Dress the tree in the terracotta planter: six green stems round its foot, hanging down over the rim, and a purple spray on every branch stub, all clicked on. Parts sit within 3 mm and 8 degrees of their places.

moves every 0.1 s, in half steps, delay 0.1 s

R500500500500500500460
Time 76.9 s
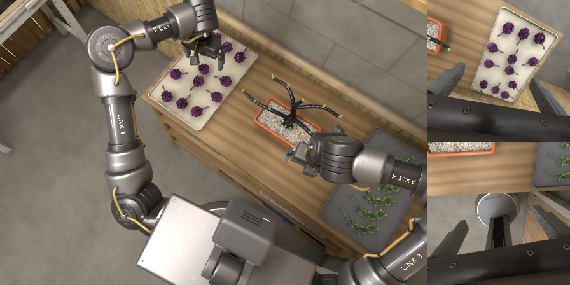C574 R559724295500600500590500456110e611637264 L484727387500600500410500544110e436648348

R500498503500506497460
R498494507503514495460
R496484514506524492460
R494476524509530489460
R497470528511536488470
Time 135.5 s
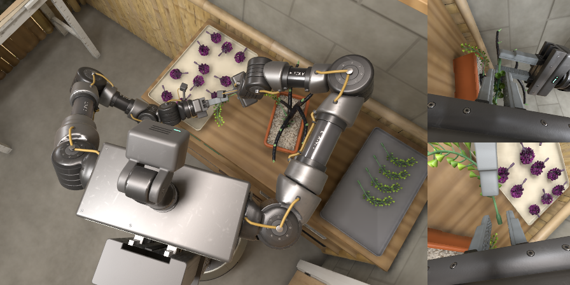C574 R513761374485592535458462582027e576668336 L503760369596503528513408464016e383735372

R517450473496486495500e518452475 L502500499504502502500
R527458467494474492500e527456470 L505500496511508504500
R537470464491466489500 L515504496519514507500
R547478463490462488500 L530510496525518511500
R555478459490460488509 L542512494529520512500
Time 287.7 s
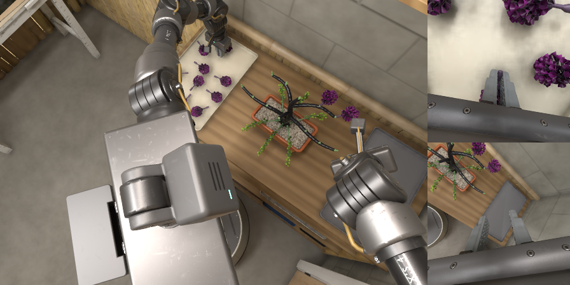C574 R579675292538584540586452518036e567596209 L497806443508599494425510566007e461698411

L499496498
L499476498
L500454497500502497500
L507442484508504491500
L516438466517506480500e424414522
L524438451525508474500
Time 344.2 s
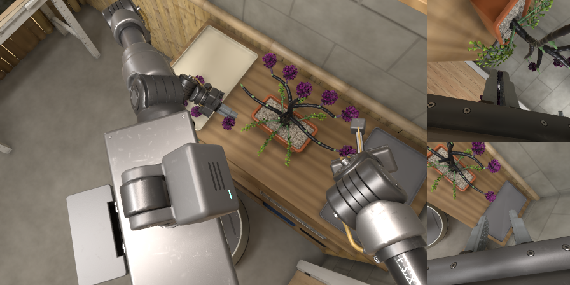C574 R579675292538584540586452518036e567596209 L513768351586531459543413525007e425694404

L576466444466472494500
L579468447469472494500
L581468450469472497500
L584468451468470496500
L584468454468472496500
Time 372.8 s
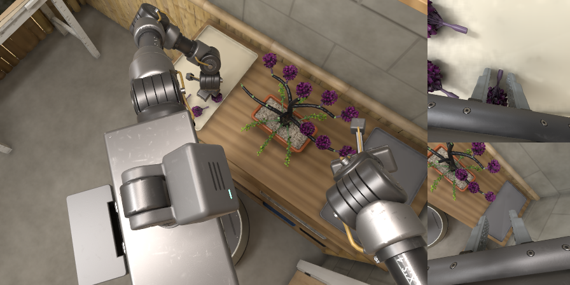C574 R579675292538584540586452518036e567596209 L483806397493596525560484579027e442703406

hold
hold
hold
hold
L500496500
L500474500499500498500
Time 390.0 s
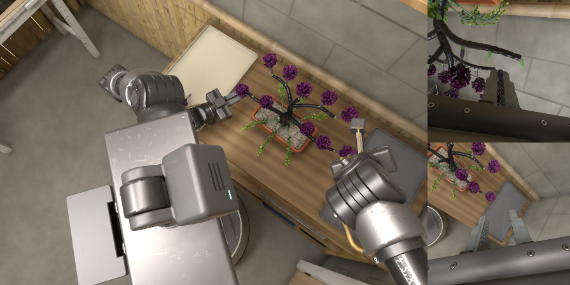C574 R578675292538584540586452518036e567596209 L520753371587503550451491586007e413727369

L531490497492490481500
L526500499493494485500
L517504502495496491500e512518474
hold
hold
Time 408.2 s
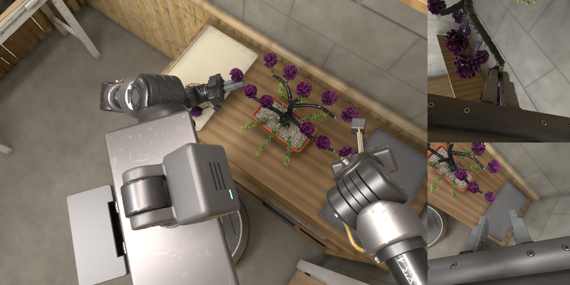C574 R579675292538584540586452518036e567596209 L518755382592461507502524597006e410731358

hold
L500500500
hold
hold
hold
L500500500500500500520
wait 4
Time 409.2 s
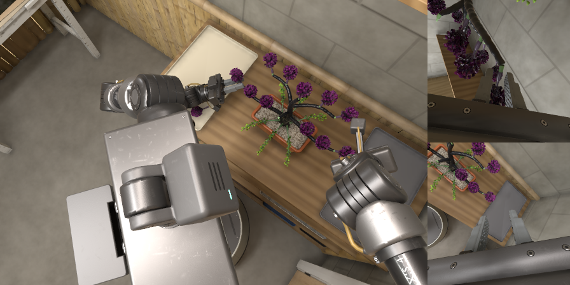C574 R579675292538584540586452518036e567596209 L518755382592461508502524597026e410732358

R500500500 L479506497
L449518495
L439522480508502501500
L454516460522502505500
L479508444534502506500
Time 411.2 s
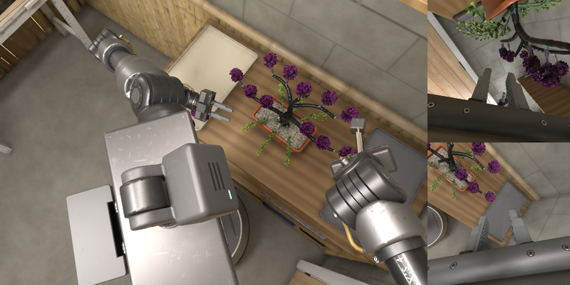C574 R578675292538584540586452518036e567596209 L506764352590496457531435570026e411706390

L483516496536522509500
L480518498536522509500
L480518504536522509500
L477520506535522510500
L475520511535524510500
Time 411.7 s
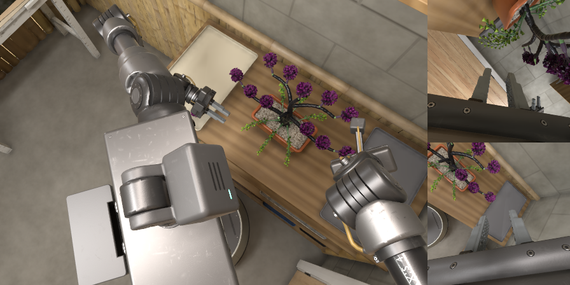C574 R578675292538584540586452518036e567596209 L502768351581518444546421541026e419695401

L473520512533524509500
L472522516533524509500
L471522519535524510500
L471522524535526510500
L469522526533526511500
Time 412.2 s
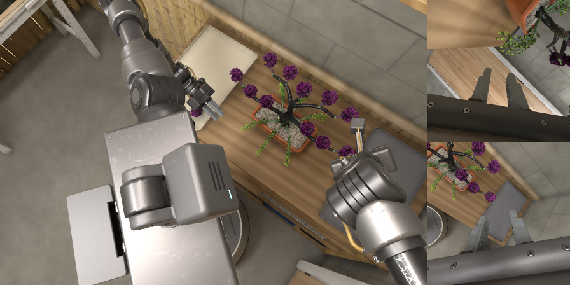C574 R578675292538584540586452518036e567596209 L496773355567540438557418508026e427683409

L469522528532526510500
L467522533533524509500
L465524537533526509500
L464524538535526510500
L465522539533526509500
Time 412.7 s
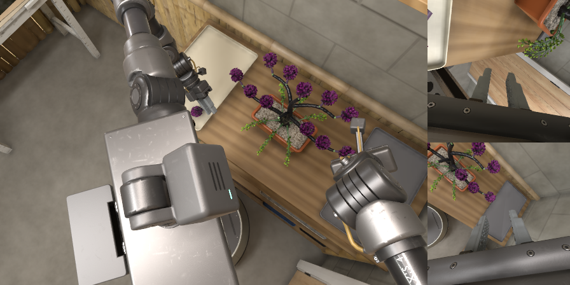C574 R578675292538584540586452518036e567596209 L488778362550562439561425474026e434673414

L465520542533524509500
L466522544533524509500
L465522545533526509500
L466520547534526506500
L468518545535526505500
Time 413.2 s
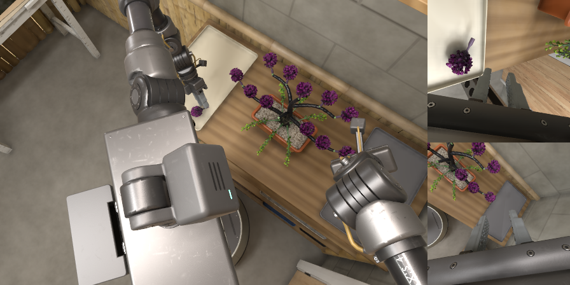C574 R578675292538584540586452518036e567596209 L479784372533581451557442442026e439667416

L471518543535524502500
L475516539534524500500
L486516530533522496500
L500516516534520490500
L513524497527514488500
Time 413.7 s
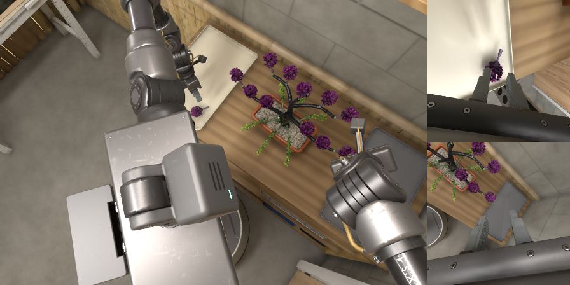C574 R578675292538584540586452518036e567596209 L473788382524592470543462418026e441664416

L523534481518508487500
L523532478508504491500
L515518487503502495500
hold
hold
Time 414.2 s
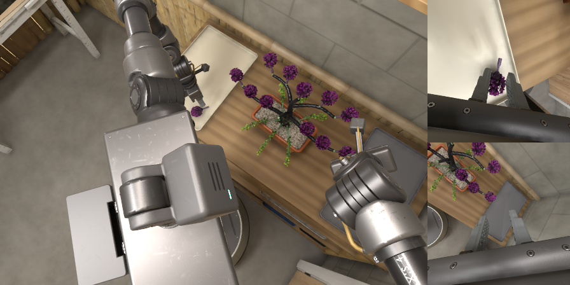C574 R578675292538584540586452518036e567596209 L477794380530593480534470411026e434673414

hold
L506518495500498500500
L511536491
L515544490499496498500
L512538493
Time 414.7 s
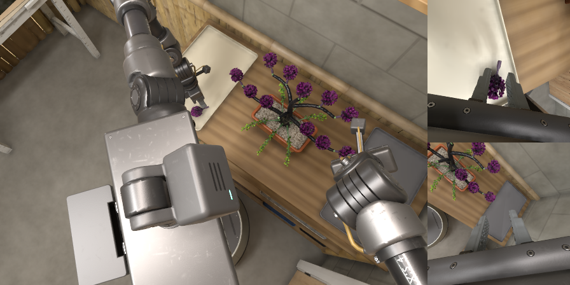C574 R579675292538584540586452518036e567596209 L478797379530593481535471411026e432677413

L512530495
L509526495
L509520495
L505518496
L503510497
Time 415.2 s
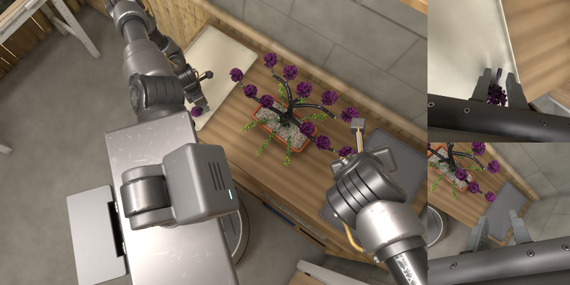C574 R579675292538584540586452518036e567596209 L481805378531593481535470411026e429687409

hold
hold
L500498500500500500474
hold
hold
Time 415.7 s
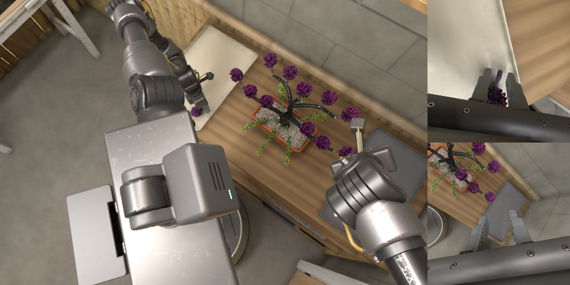C574 R578675292538584540586452518036e567596209 L481806378531593481535470411026e429689408

hold
hold
hold
L500496500
L499476498
L502454496497498500500
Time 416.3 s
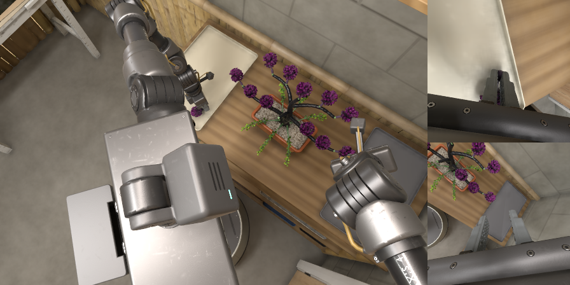C574 R578675292538584540586452518036e567596209 L481806378531593481535470411006e429688408

L513444487489492496500
L523448478478486492500
L530456470470480486500
L531460469467478486500
L531466466466478484500
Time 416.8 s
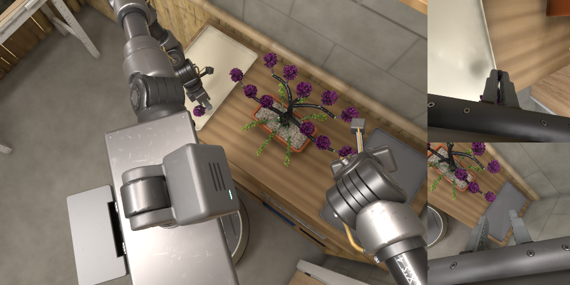C574 R579675292538584540586452518036e567596209 L485794373538588471542455421006e432679412

L533466467467478486500
L533468467467478486500
L534468469467478486500
L532470470467478486500
L531468472467478486500
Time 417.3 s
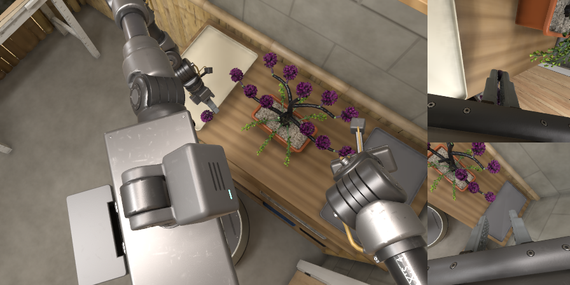C574 R579675292538584540586452518036e567596209 L493786366554572457548432445006e431679412

L532468473467478486500
L532470473467476486500
L532470473467476486500
L531470474467476486500
L531470474469476484500
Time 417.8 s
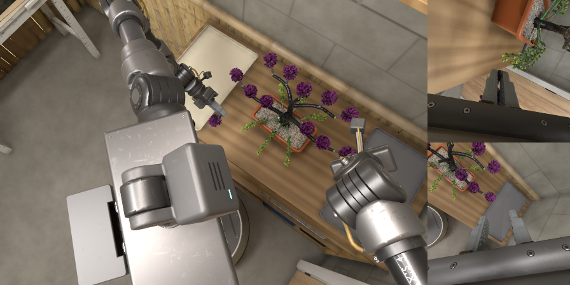C574 R578675292538584540586452518036e567596209 L501779359570553452547415475006e426685408

L529470476469476484500
L530468477467476486500
L530468477467476486500
L532470479467476486500
L532470479467476486500
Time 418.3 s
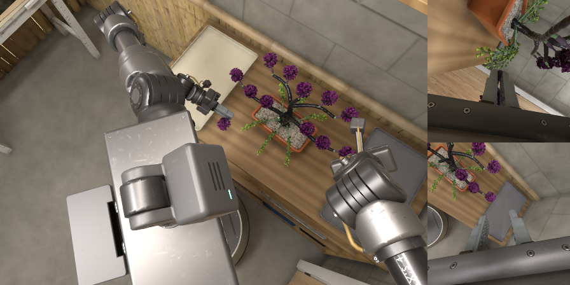C574 R578675292538584540586452518036e567596209 L508771354585531457538408508006e420694402

L530470480468476487500
L530468480467476486500
L530468483467476486500
L530470483467476486500
L531470484470476486500
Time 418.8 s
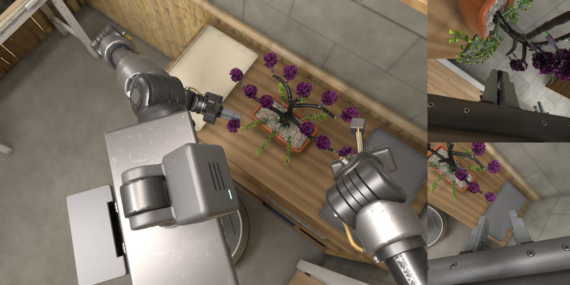C574 R578675292538584540586452518036e567596209 L515765350594512467524410536006e413706391

L530470483470476486500
L531468484468476487500
L530470486468476487500
L531470487468476487500
L531470487468476487500
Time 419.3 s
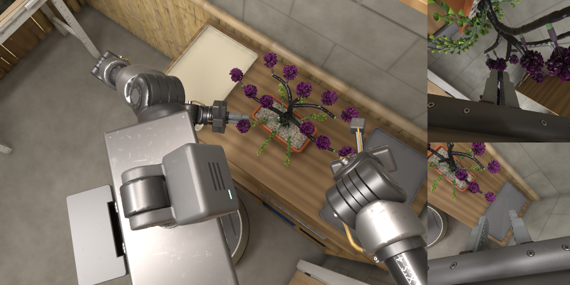C574 R578675292538584540586452518036e567596209 L523757346599494488503423563006e409719376

L531470490467476486500
L531470490467476486500
L531470490468476487500
L531470490468476487500
L532470491468476487500
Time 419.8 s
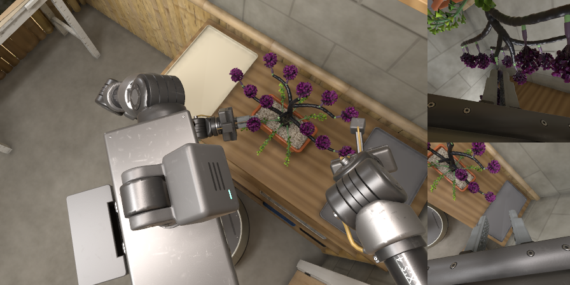C574 R578675292538584540586452518036e567596209 L531750343598483511481443580006e409731358

L533472493468476487500
L535472495468476487500
L534472497468476487500
L533474499468476487500
L531476500471478488500
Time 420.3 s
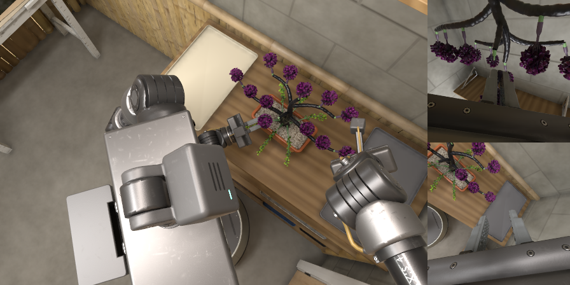C574 R578675292538584540586452518036e567596209 L539743342591479535459468586006e415741337

L528482500477482491500
L525486502481484493500
L522496505485488494500
L521502506488490495500
hold
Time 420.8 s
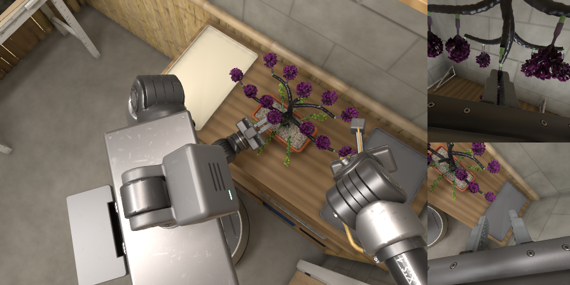C574 R578675292538584540586452518036e567596209 L545740342584480551446486583006e425747321

hold
hold
hold
L500502500
L501508502
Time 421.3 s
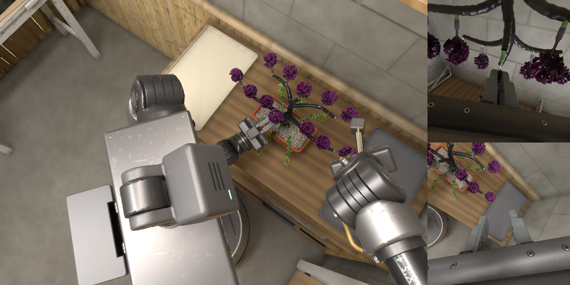C574 R578675292538584540586452518036e567596209 L546740343583480553445488583006e427748319

L504512502
L504512502
L503510503
L503512503
L504512505
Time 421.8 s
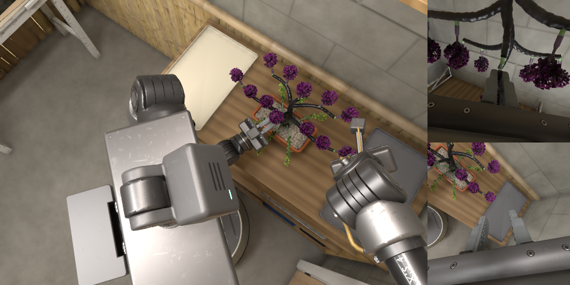C574 R579675292538584540586452518036e567596209 L547743343583480553445488583006e428748319

L504512505
L504512505498500501500
L504512505
L502514506
L504518507
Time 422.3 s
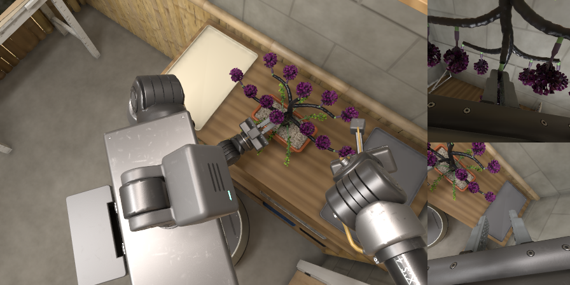C574 R578675292538583540586452518036e567596209 L547745344583480553445489583006e429749320

L505522509
L508526509
L503502503498500501500
L503502503498500504500
hold
